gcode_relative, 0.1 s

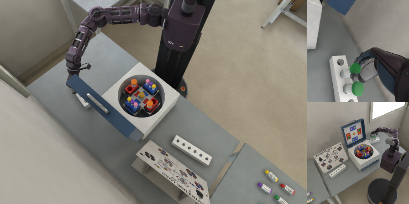R 538 -453 877, 0 0 -100, 99 17 0, 27, tips 12 18 104, 20 57 105, 5 58 105, -8 33 51, -17 33 46. Base. Camera 891 54 1932, -39 -5 -92, -35 93 10

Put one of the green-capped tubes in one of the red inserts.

G91 G1 X-0.3 Y-0.2 Z9.1 A0.0 B0.0 C0.0 S11.8
M100 (ring) 0.1 -0.1 -1.0
M100 (little) -0.1 0.5 -1.0
